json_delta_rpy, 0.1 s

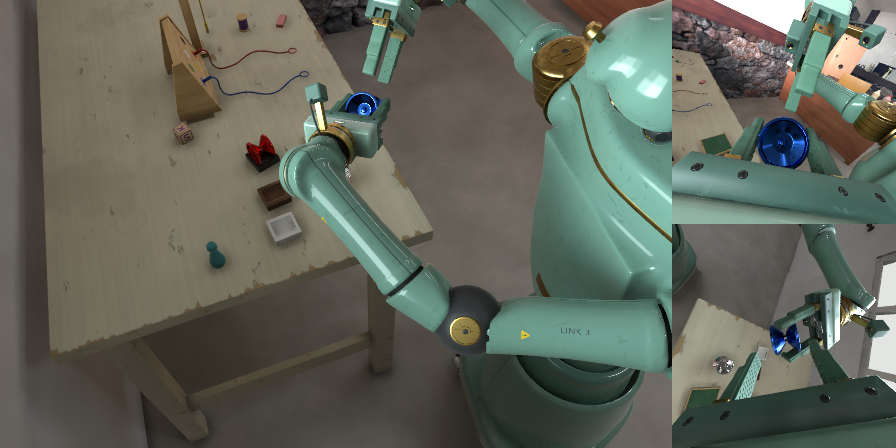R 407 -279 354, 42 58 -70, 44 54 72, 68. L 435 -245 320, -54 -81 -21, -84 53 12, 55. Camera 575 435 926, -6 -59 -80, -98 18 -6

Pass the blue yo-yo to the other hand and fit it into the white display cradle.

{"right": {"position": {"x": 1.9, "y": 2.4, "z": -1.7}, "rotation": {"roll": 0.0, "pitch": 0.0, "yaw": -0.3}}, "left": {"grip": 0.36}}
